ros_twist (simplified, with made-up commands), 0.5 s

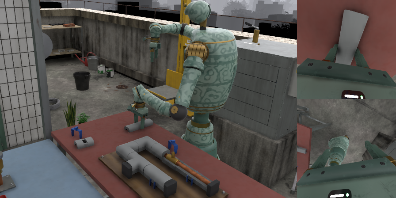R 395 -260 305, 0 0 -100, 0 -100 0, 110. L 345 254 13, 0 1 -100, 81 -58 -1, 51. Base. Camera -92 1715 768, 24 -90 -36, -96 -27 3

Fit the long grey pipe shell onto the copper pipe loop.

right_twist: {linear: {x: 0.000, y: 0.000, z: 0.000}, angular: {x: 0.00, y: 0.00, z: 0.00}}
right_gripper: {position: 0.110}
left_twist: {linear: {x: -0.018, y: 0.032, z: 0.101}, angular: {x: -0.01, y: 0.01, z: 0.07}}
left_gripper: {position: 0.047}
cmd_vel: {linear: {x: 0.000, y: 0.000}, angular: {z: 0.000}}
